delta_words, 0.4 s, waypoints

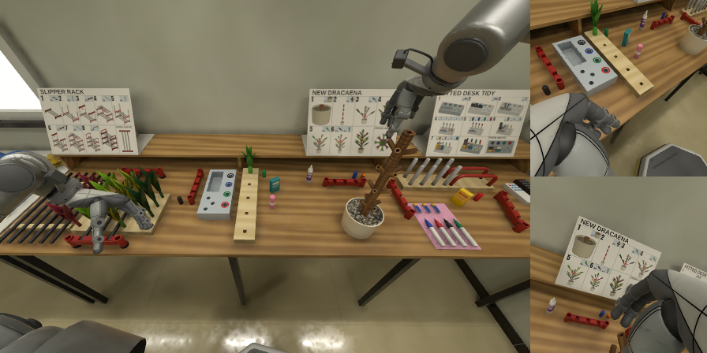R 311 252 452, -9 100 4, 37 0 93, 45, tips 14 20 134, 26 82 135, 7 81 135, -11 43 71. L -357 460 270, 38 71 -59, -37 -46 -80, 104, tips 9 10 133, 25 -112 135, 7 -113 135, -11 -113 131. Base. Camera 714, 0 69 73, 100 0 0

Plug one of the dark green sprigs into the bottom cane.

R left 72 down 56 away 10 tipnear 1 ccw 7 tipleft 4 open 1t500499500i499499499m500500500r500500499 L down 1 away 1 tipaway 0 B500500500
